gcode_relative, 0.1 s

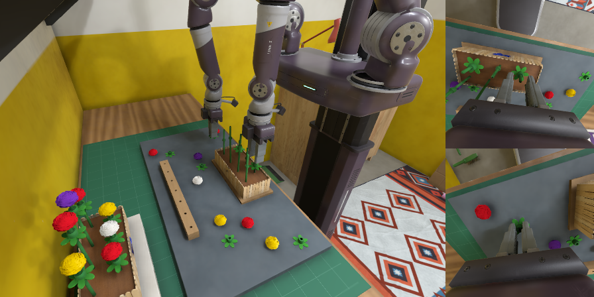R 315 -244 68, 2 -1 -100, 9 100 -1, 14. L 295 46 136, 0 1 -100, 1 100 1, 28. Base. Camera 643 525 564, -36 -74 -57, -90 44 0

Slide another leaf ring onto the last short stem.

T1 G91 G1 X-0.4 Y15.5 Z17.5 A0.4 B0.4 C0.3 S0.3
T2 G91 G1 X-0.6 Y11.7 Z6.1 A0.0 B-0.1 C1.5 S28.3
